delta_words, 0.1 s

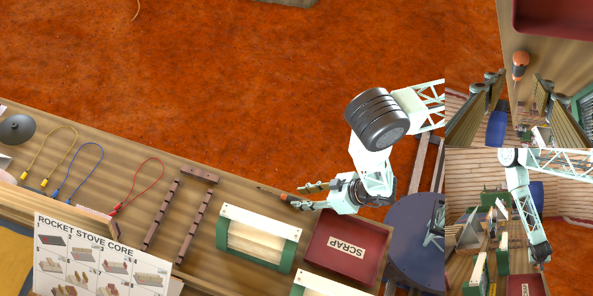R 283 1759 942, -64 71 29, -42 -1 -91, 52. Base. Camera 1822, 0 84 55, 100 0 0

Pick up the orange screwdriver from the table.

R left 8 down 23 away 5 tipaway 0 B500500500
